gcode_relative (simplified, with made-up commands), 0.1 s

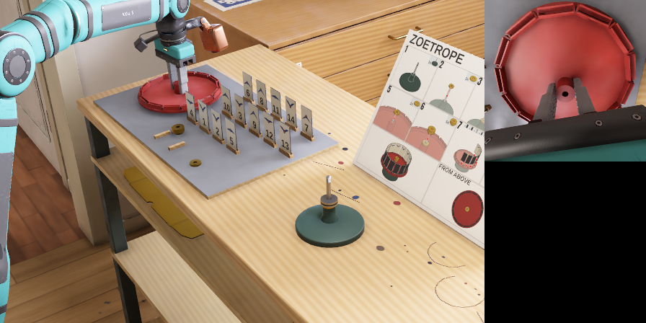R 684 461 37, 0 0 -100, -26 97 0, 27. Camera 178 -1332 888, 30 81 -51, 92 -39 -8

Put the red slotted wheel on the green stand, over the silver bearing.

G91 G1 X0.1 Y-1.0 Z18.8 A0.0 B0.0 C0.0 S0.5
